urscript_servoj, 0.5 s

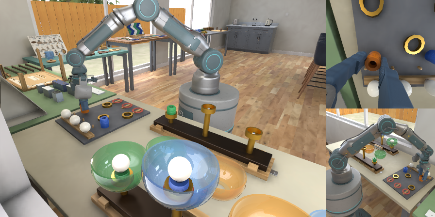R joints 13 48 80 0 51 -17, 669 -148 57, 1 0 -100, -6 100 0, 36. Torso joints 119. Base. Camera 737 805 484, -43 -79 -44, -88 47 1
servoj([0.2298, 0.8406, 1.3904, 0.0081, 0.8960, -0.2903])
rq_move(152)
set_torso([0.119])
set_base([0.000, 0.000, 0.0000])

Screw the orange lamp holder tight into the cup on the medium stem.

servoj([0.1209, 0.6165, 1.6401, -0.0033, 0.8761, -0.6083])
rq_move(177)
set_base([0.000, 0.000, -0.0001])
